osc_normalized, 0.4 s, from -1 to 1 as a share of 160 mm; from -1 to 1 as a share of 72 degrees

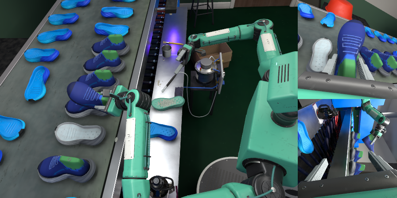R 548 -316 1053, 18 98 -9, -13 11 98, 110. L 714 147 1239, 90 -6 -43, 5 -97 24, 53. Base. Camera 254 540 1920, 32 -53 -78, -91 -39 -11

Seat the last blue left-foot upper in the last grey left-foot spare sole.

[0.002, -0.001, -0.002, 0.000, 0.000, 0.000, -1.00, 0.434, 0.161, -0.073, -0.251, 0.216, 0.158, 0.21, 0.000, 0.000, 0.000]
